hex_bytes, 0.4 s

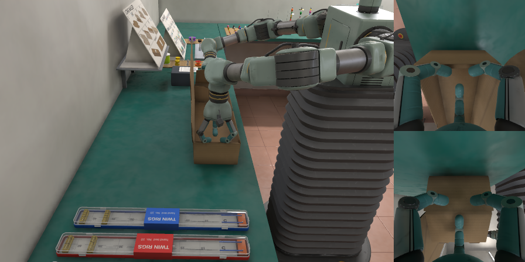R 78 562 1403, 0 59 -81, 87 -41 -29, 44, tips 0 -30 132, 26 15 132, -25 15 132. L 76 552 889, -1 100 -1, -86 -1 -51, 38, tips 0 27 130, 21 -11 129, -26 -14 132. Base. Camera 1436, 1 50 86, 100 -2 0

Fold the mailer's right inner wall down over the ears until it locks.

7548708C2939A5B803AEB8008008008008008007F4806806800800800800800800B3A800800800800800800800800800800800800
